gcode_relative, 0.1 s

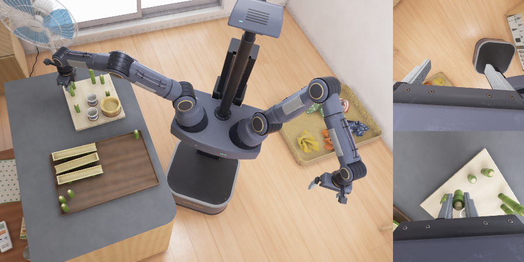R 112 -772 152, 1 -11 -99, -100 -9 0, 21. L 306 497 275, 0 0 -100, 0 -100 0, 110. Camera 938 -37 1509, -51 -4 -86, -27 95 12

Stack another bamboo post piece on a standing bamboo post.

T1 G91 G1 X-20.2 Y-10.9 Z-0.7 A0.0 B0.0 C0.0 S0.0
